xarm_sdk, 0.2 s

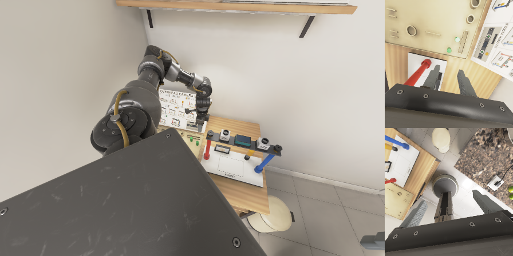R 351 -159 536, 0 0 -100, 0 -100 0, 110. L 433 507 211, 0 0 -100, 74 67 0, 43. Base. Head 58 49. Camera 91 67 832, 35 56 -75, 85 -53 0
right.set_servo_cartesian([351.0, -159.3, 536.1, -180.0, 0.0, 0.0])
right.set_gripper_position(850)
left.set_servo_cartesian([433.1, 507.0, 211.0, 180.0, -0.1, 132.2])
left.set_gripper_position(333)
base.move(0.0, 0.0, 0.0)
head.move(57.8, 48.6)

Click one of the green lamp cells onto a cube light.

right.set_servo_cartesian([351.6, -160.2, 535.9, -179.9, 0.0, 0.0])
left.set_servo_cartesian([422.3, 513.3, 157.1, 180.0, -0.1, 132.2])
base.move(-0.1, 0.2, 0.0)
head.move(57.7, 48.6)
